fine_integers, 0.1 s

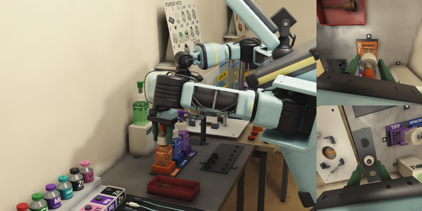R 573 -299 954, -1 0 -100, 1 100 0, 42. L 532 43 916, 0 -1 -100, 97 -23 0, 53. Base. Camera -62 1424 1491, 39 -88 -28, -92 -40 -2
57294,-29925,95444,-84,-31346,-78,4225,53201,4281,91591,24577,19482,-110,5296,0,0,0

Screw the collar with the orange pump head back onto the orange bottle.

57271,-29903,95467,-95,-31349,-50,4226,53195,4281,91591,19233,24753,-87,5295,3,3,1
